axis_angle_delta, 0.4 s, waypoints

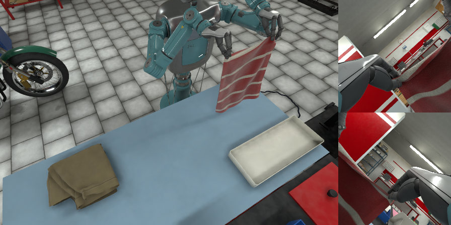R 570 -148 482, 66 11 -74, 73 12 67, 0, tips 13 38 125, 21 45 124, 2 48 125. L 571 102 482, 66 -12 -74, -73 13 -67, 0, tips 15 -36 125, 22 -50 126, 2 -49 125. Base. Camera 1022 -659 956, -53 27 -81, 48 88 -2

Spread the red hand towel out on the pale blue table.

right position: 0.0 0.0 0.0; thumb: 0.6 3.1 -1.4; index: -0.2 -1.6 -0.8; middle: 0.3 -1.1 -0.6
left position: 0.0 0.0 0.0; thumb: 0.4 -3.1 -1.4; index: -0.4 2.2 -1.1; middle: 0.2 0.9 -0.5
